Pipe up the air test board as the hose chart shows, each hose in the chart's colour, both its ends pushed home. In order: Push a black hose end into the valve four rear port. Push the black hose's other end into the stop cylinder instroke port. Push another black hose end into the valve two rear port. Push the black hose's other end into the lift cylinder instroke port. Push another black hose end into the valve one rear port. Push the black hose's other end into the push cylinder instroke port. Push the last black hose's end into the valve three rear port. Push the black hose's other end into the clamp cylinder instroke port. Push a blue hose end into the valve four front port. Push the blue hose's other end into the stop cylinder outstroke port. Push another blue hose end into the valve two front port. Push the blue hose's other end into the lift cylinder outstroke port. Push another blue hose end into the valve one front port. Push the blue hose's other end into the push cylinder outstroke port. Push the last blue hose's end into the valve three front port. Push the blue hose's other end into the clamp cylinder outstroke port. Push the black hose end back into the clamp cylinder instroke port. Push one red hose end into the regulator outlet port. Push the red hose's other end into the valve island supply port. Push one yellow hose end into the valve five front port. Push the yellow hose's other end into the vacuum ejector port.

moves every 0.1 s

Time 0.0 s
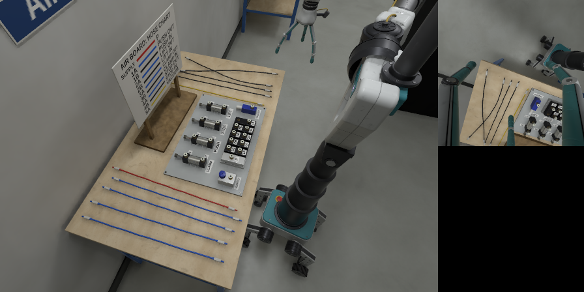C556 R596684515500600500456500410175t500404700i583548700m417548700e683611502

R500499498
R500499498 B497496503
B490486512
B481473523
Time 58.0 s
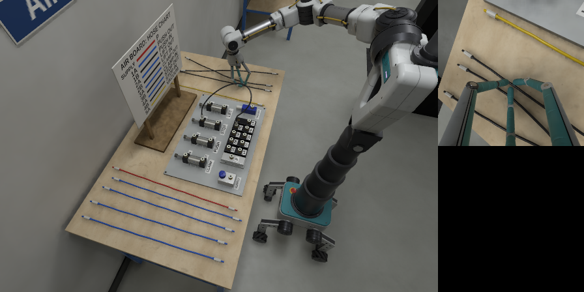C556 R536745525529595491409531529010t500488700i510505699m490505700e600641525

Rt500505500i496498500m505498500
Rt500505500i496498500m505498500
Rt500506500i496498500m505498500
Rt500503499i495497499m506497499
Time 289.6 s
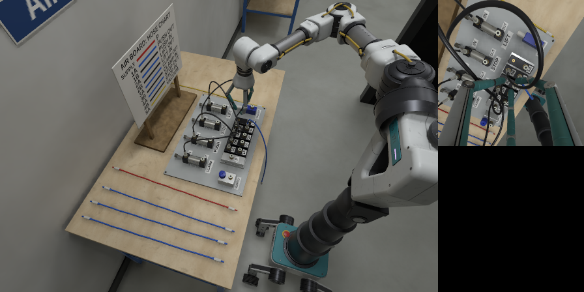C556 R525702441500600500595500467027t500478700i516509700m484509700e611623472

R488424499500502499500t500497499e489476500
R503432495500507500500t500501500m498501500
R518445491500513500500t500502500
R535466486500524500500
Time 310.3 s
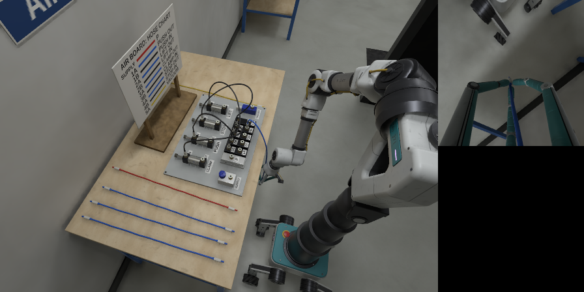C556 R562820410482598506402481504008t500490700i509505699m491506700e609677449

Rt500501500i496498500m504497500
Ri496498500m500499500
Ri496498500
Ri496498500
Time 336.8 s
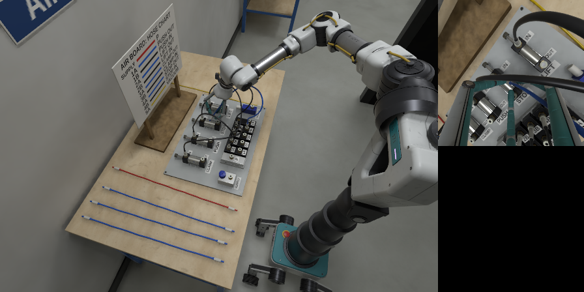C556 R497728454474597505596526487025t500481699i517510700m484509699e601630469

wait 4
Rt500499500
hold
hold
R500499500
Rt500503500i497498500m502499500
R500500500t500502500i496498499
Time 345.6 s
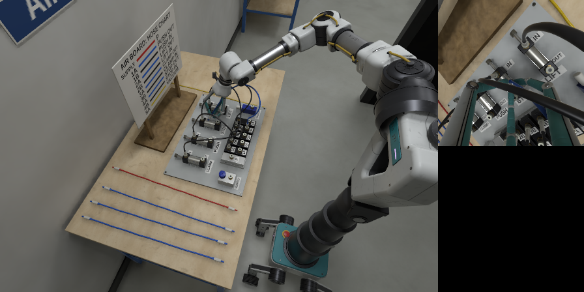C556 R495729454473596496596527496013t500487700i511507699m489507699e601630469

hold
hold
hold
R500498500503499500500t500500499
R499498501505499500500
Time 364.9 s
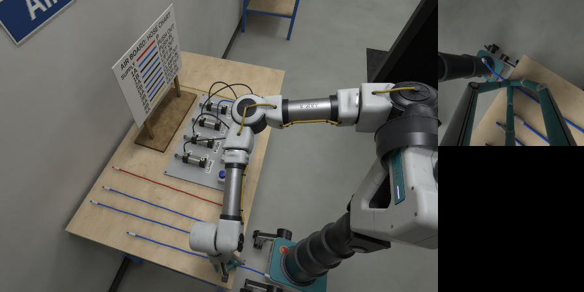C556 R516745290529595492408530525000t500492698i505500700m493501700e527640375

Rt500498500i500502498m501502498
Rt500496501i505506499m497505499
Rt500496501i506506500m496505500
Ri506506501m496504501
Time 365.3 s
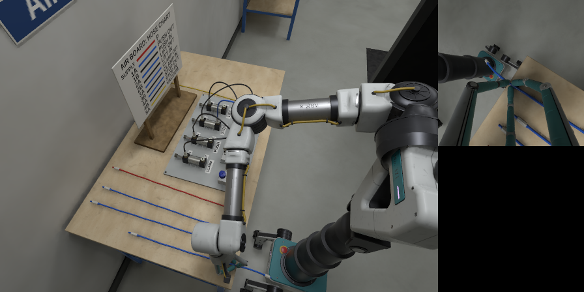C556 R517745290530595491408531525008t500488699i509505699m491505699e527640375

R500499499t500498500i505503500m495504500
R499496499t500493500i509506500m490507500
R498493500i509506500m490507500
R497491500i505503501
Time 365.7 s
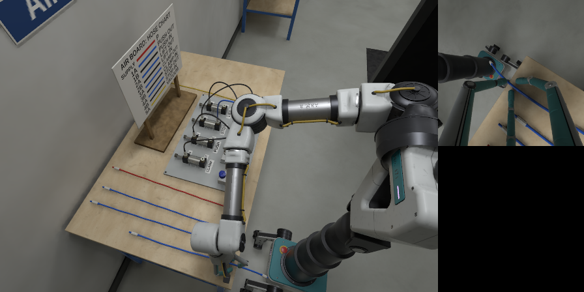C556 R517744290530595491408531525027t500482700i518511699m482511699e527640375

R497490500501501500500i500499500m500499500
R498492500i498498500m503498500
R499494499
R500497499
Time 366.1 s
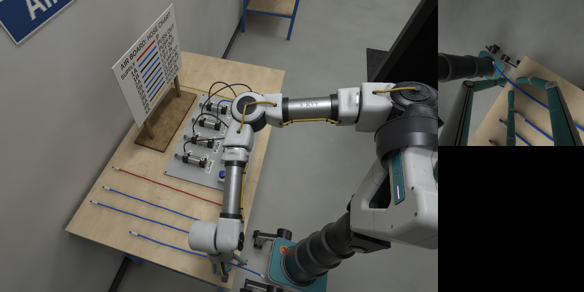C556 R516742291529595492408531526027t500481700i517510699m483510699e527638375

R500498499
hold
hold
hold
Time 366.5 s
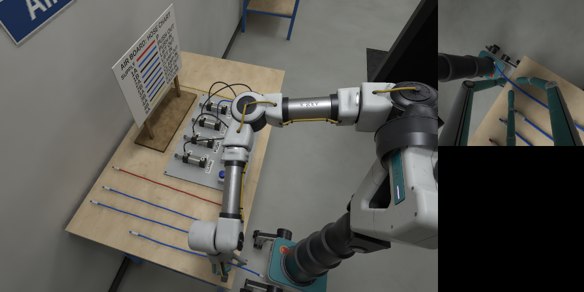C556 R516741291530595492408531526026t500481700i517510699m483510699e527638375

hold
hold
hold
hold
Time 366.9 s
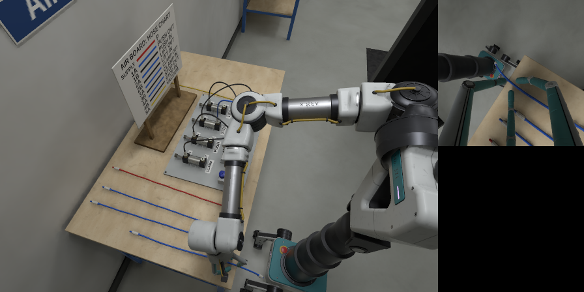C556 R516741291530595492408531526026t500481700i517510699m483510699e527638375

R501500499
hold
hold
hold
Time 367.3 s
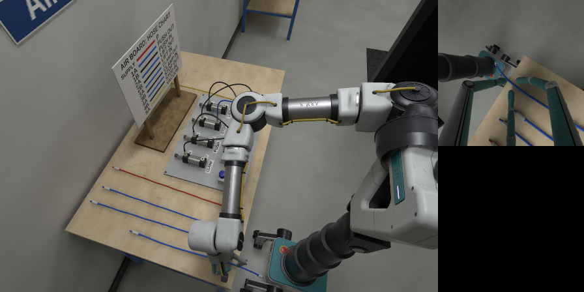C556 R516742291530595492408531526026t500481700i517510699m483510699e527638375

R513500496500500501500
R525501494500500502500
R541506490501501503500
R549512488501501504500e502506501
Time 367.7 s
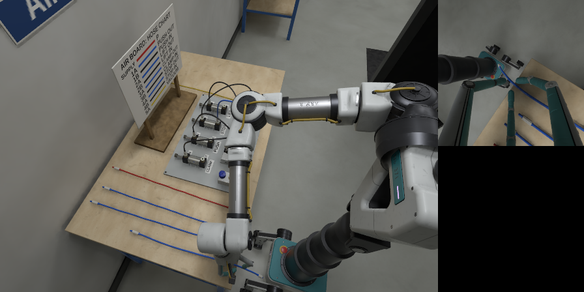C556 R522742289528596492408529526026t500481700i517510699m483510699e527638376

R551523487502501504500
R546532488502501504500
R534536491501501504500
R522535493
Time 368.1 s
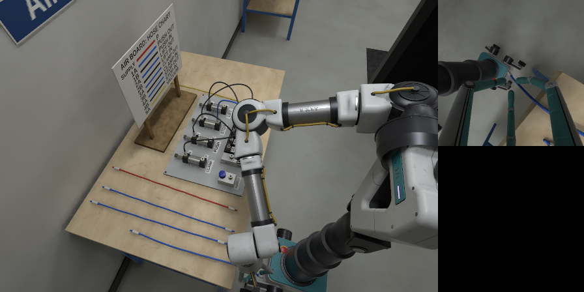C556 R537752286523597494407524528026t500481700i517510699m483510699e529644374

R511526496
R504517498
hold
hold
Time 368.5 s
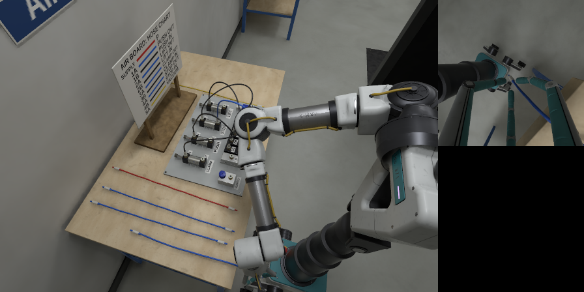C556 R540759285522597493407523528026t500481700i517510699m483510699e530649372

hold
hold
hold
hold
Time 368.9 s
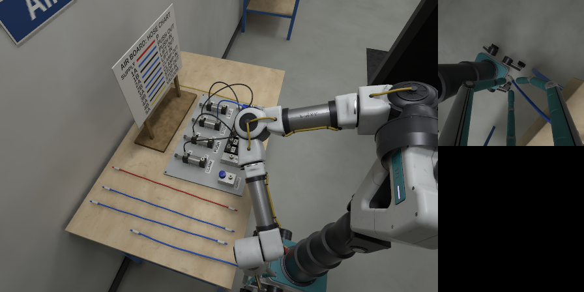C556 R540759285522597493407523528026t500481700i517510699m483510699e530650372

hold
hold
hold
hold
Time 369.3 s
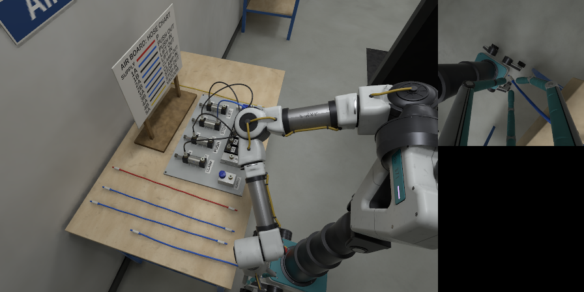C556 R540759285522597493407523528026t500481700i517510699m483510699e530650372

hold
hold
hold
R500504499500500498500
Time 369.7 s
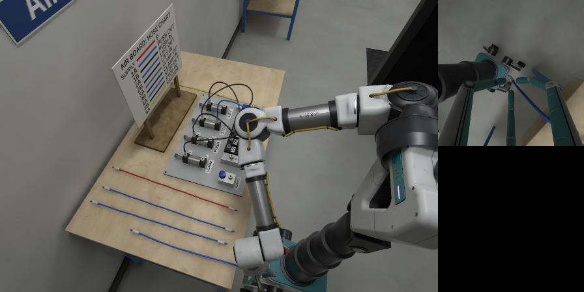C556 R540759285522597493407523528026t500481700i517510699m483510699e530650372

R499508500499500495500
R498514500499500492500e502507496
R497516500498499490500
R496517500498499490500
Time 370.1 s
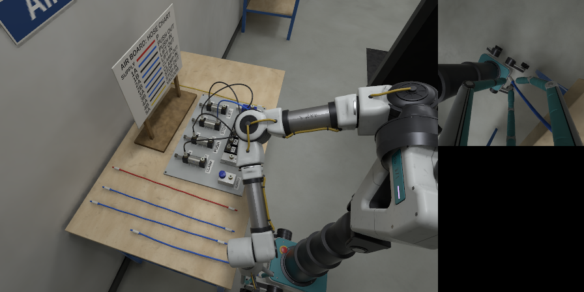C556 R540763285529595492409530527026t500481700i517510699m483510699e531652371

R496515500498499491500t500503500i498499500m501499500
R498510500499500494500t500504500i496498500m503498500
R499506500499500496500
Rt500501500i500501500m499500500
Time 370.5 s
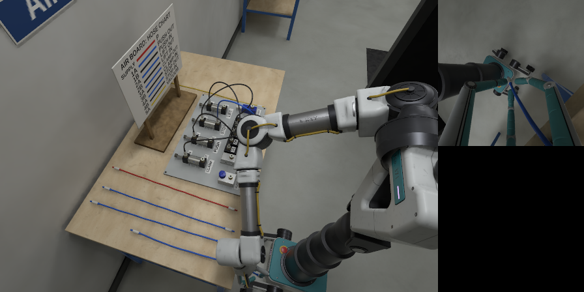C556 R539767285538592491412539526020t500485700i514508699m485509699e532655370

Rt500505499i495497499m504497499
R501500499t500501500i499499500m501499500
Rt500502499i497498499m503499499
Rt500503499i496498499m504498499
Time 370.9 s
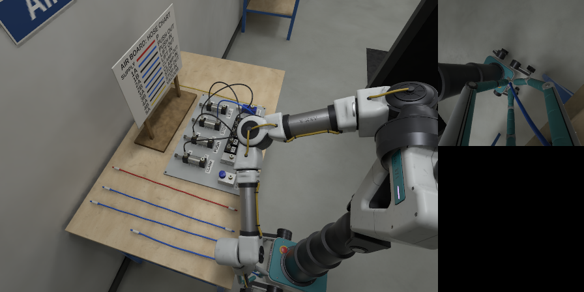C556 R539768285538592490412540526014t500487699i511507699m487507699e532656370

Rt500504501i497498501m502499501
Rt500502501
Rt500503501i498499501m502499501
Rt500505500i496498500m504498500
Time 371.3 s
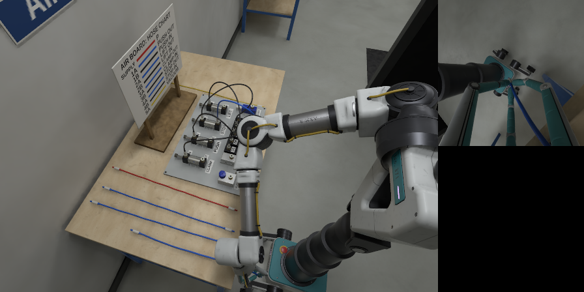C556 R539768285538592490412540526007t500491700i508505700m490506699e532656370

Rt500505500i495497500m504498500
Rt500502499i497499499m502499499
Rt500506498i493496497m507496498
Rm507496497
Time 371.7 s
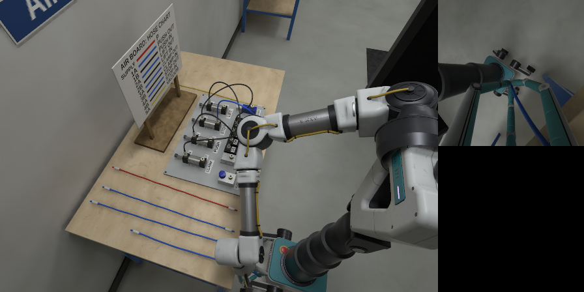C556 R539768285538592490412540526004t500494700i507504700m491506700e532656370

hold
hold
R499486499501498504500t500508497i490494496m509494496
R497471500501496509500m510494496
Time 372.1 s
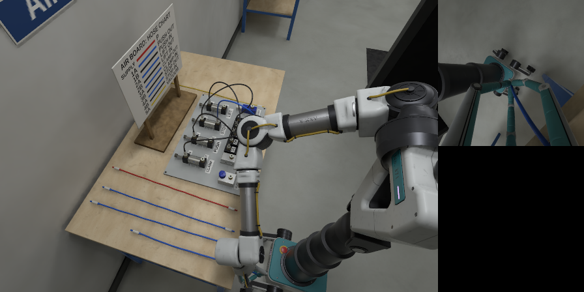C556 R539767285538592490411539525003t500494700i507504700m491505700e532655370

R495451500502494514500e486461510
R494437501502491517500t500508497i490494496e484449511
R493426502501487518500e484442510
R491421503501483518500e486438508
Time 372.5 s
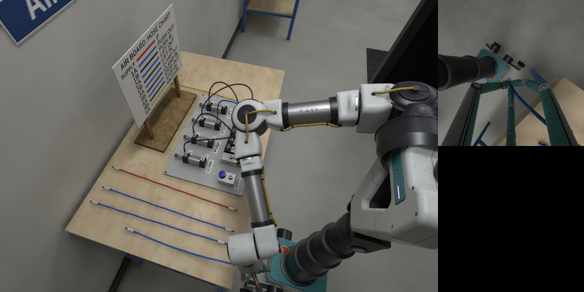C556 R536748286521598495404521517003t500494700i507504700m491505700e527640373

R490419503500478514500e489436506
R489418503500474510500
R489418502500470507500
R488418502501468505500
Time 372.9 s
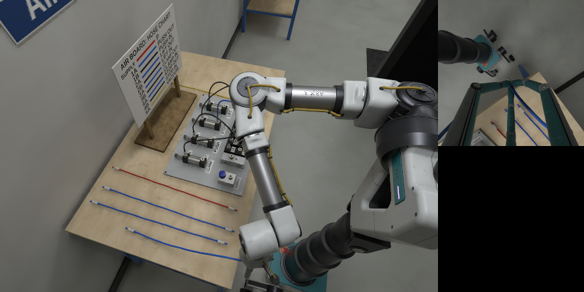C556 R531721288507600498401506488003t500494700i506504700m491505700e524618376

R489418503501467505500
R489417503501466504500
R490418503500464503500
R491418502500461502500
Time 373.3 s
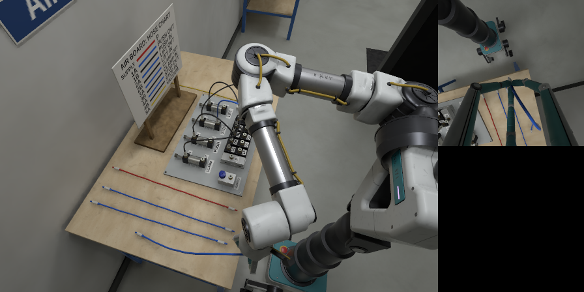C556 R526693289501600499413501450003t500494700i506504700m491505700e526600379

R492419501500458502500e511459508
R493420501501455501500
R495420500501453500500
R496421501501451500500
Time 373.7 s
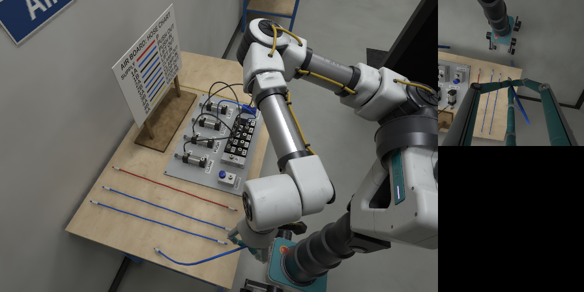C556 R523665290500600499449499414003t500494700i506504700m491505700e530587382

R496422502501451500500
R497427506501451500500
R500438515501451500500e507488510
R504452527501451500500e514484523
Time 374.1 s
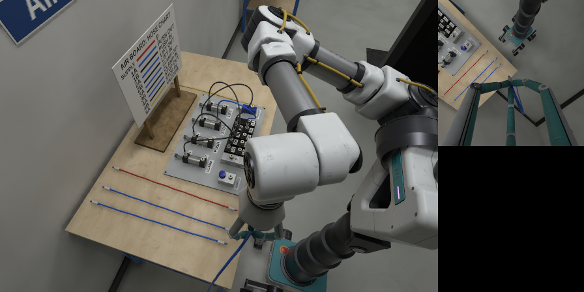C556 R522640293500600499504499400003t500494700i506504700m490505700e532581383

R508469544501451500500e518491540
R511484557501452500500e526493554
R514495566501453500500e528505562
R515502570500455499500e536505566
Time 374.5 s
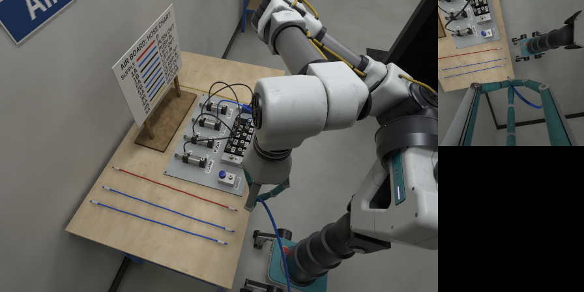C556 R525633310499600500558500418003t500495700i506504700m491505700e540578399

R516509571500462499500e539514567
R516515572501469499500e541524566
R515523571501478498500e547524563
R514528571501485496500e553524560
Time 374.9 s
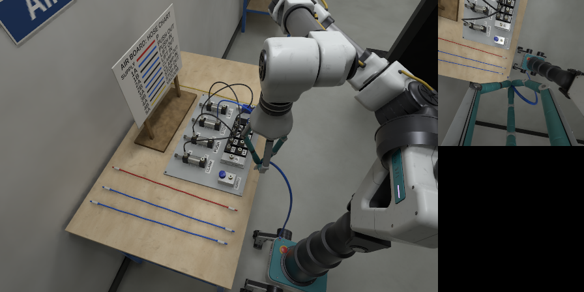C556 R530637336500600499585499447003t500495700i506504700m491505700e554585422

R514532571500491494500e556529556
R514533572499493492500e557536551
R514534572499494492500
R513534573498494492500
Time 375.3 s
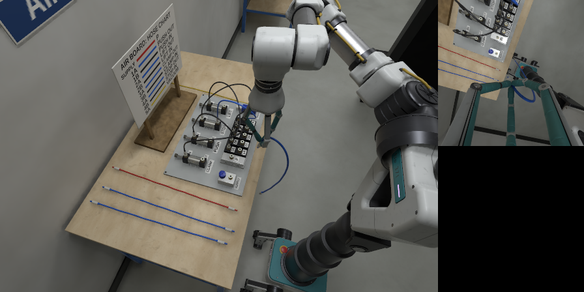C556 R535649361508600498589492456003t500495700i506504700m491505700e573595440

R514534572497495495500
R515534573497495498500
R516534572498495501500
R516535570499495503500
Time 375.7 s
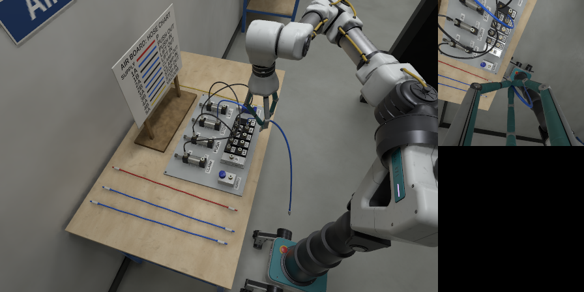C556 R540661386512599494592486462003t500495699i506504700m490505700e597608450

R512539563501495505500
R507544554502496506500
R500551541504497507500
R495556529504498507500
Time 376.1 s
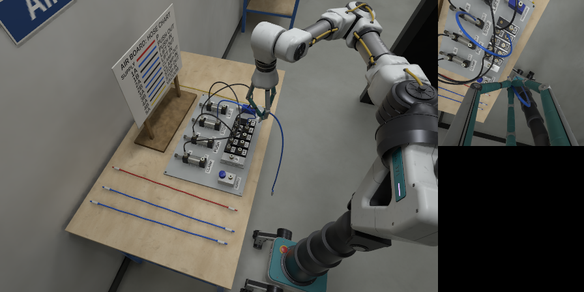C556 R542676407507600495594492467003t500495699i506504700m490506700e617615453

R492554518504499506500
R492547512504500505500
R494533506503500504500
R496520503
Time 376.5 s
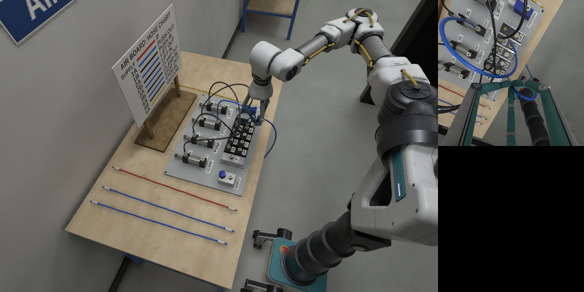C556 R539693413501600499594498467003t500495699i506504700m491506700e621619453

R499509501
R500503499501500501500t500506498i493495497m508495497
hold
R500499498
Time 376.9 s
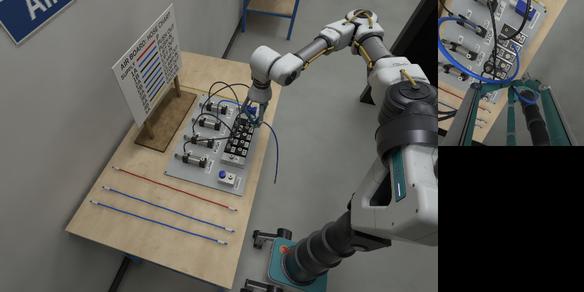C556 R539696413500600500595500467003t500495700i506504700m490506700e621620453

hold
hold
hold
hold
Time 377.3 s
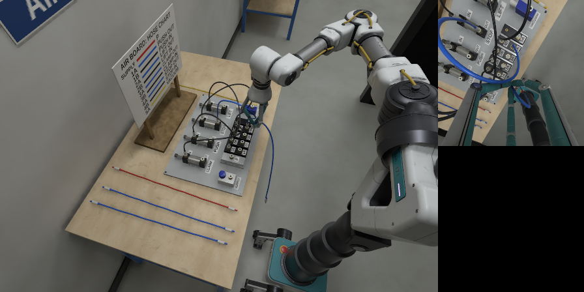C556 R539696413500600500595500467003t500494700i506504700m490506700e621620453

R501498498
hold
hold
R500498499
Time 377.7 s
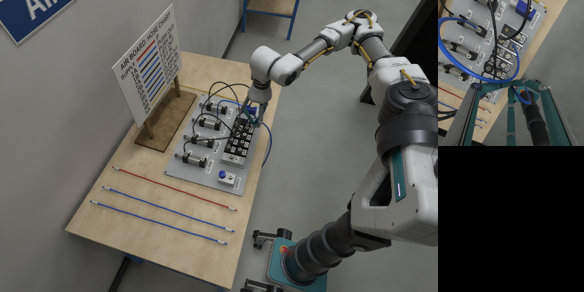C556 R539695413500600500595500467003t500494700i506504700m490506700e621620453

hold
hold
hold
R501498498
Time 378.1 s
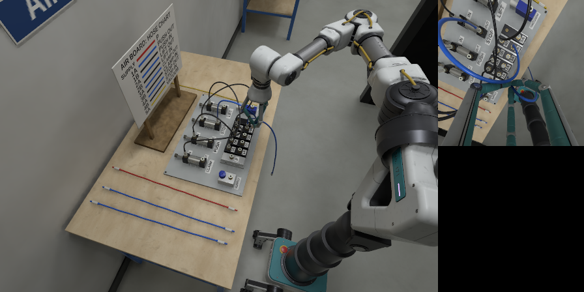C556 R538695413500600500595500467003t500495700i506504700m490506700e621620453

hold
hold
hold
R500501499
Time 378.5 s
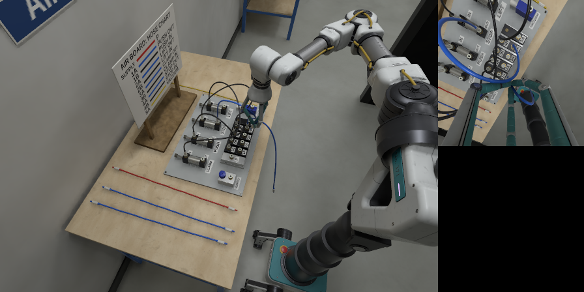C556 R539695413500600500595500467003t500495700i506504700m490506700e621620453

R497510500
R493523502
R489536503
R487544504
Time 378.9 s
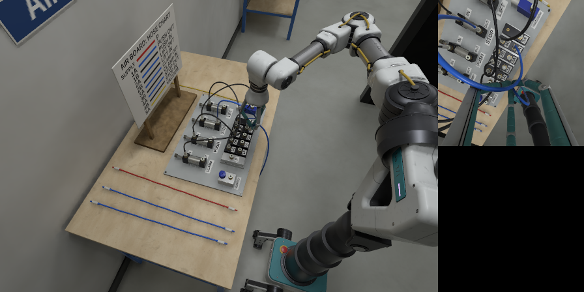C556 R536702414500600500595500467003t500495700i506504700m490506700e619622453

R488542504e490510499
R491535503i492495497m509495497
R494523501
R497513500
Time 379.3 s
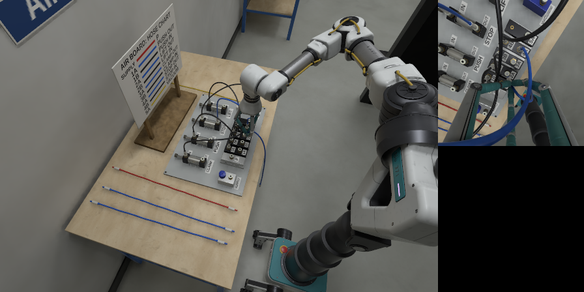C556 R533715416500600500595500467003t500495700i506504700m490506700e615626452

R499505499m508495497
hold
hold
hold
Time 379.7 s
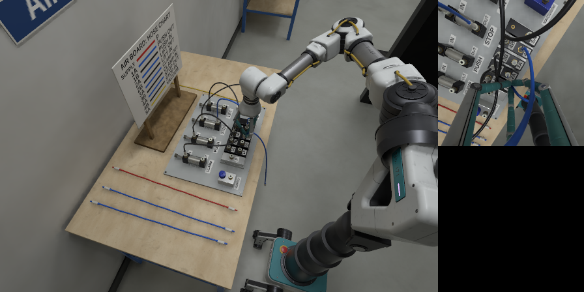C556 R532716416500600500595500467003t500495700i506504700m490506700e614626452

hold
hold
hold
hold
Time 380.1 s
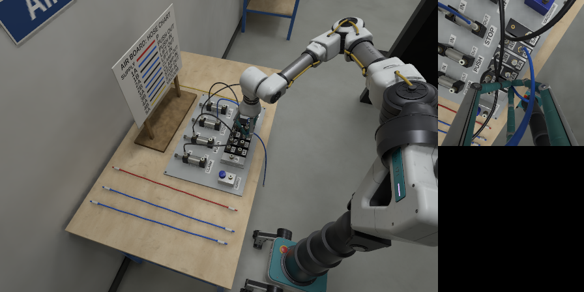C556 R532716416500600500595500467003t500495699i506504700m490506700e614626452

hold
hold
hold
hold
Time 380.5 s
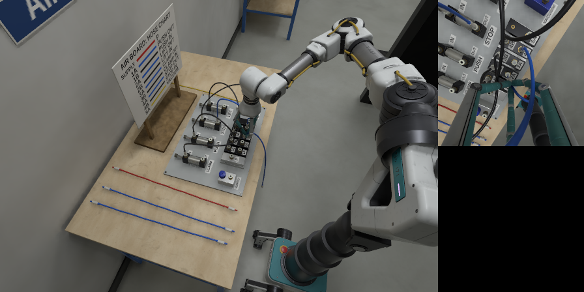C556 R532716416500600500595500467003t500495699i506504700m490506700e614626452

hold
hold
R500504501
R499509503
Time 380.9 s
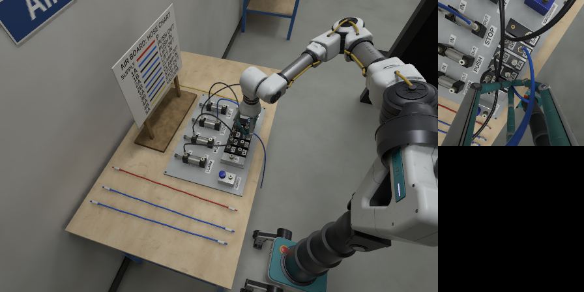C556 R532717416500600500595500467003t500495699i506504700m490506700e614626452

R499512502
R499510500
R500508498
R500506497
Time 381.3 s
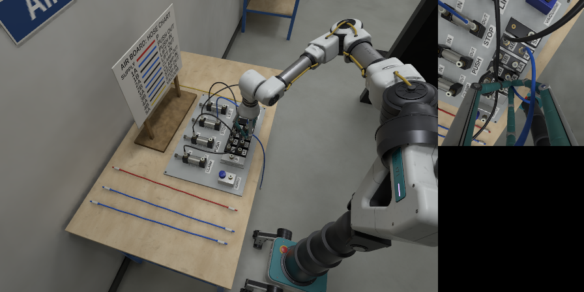C556 R532720417500600500595500467003t500495699i506504700m490506700e614628452

R501506497
R500505497
R500504498
R500503499
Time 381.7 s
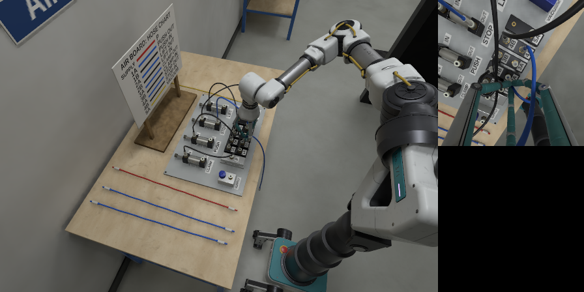C556 R532722416500600500594500467003t500495699i506504700m490506700e613628452

R498503501t500506498m509494497
R495502503i491494496m510494496
R492502504t500507498i490493496m511493496
R491503505
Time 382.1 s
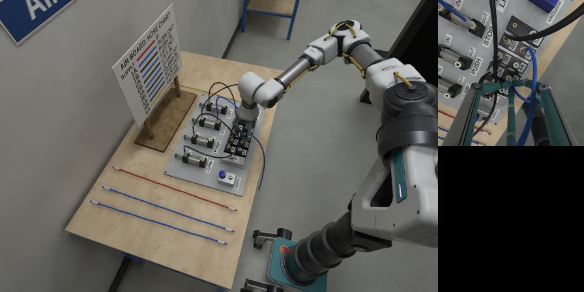C556 R531722417500600500595500467003t500496699i506505700m491507700e612629452

R493504503
R496506502
hold
hold
